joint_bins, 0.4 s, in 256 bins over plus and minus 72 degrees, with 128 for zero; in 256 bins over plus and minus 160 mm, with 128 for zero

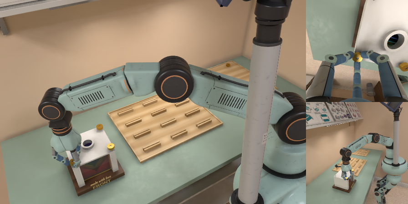R joints -61 58 45 -6 71 170, 320 601 156, -1 2 -100, -30 -95 -2, 20, tips 0 -17 146, 16 9 146, -15 9 146. Torso joints 273. Base. Camera -338 625 876, 69 -37 -62, -49 -87 -4

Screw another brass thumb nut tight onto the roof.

128 129 127 128 129 95 53 128 118 131 138 134 131 117 135 132 128 128 128 128
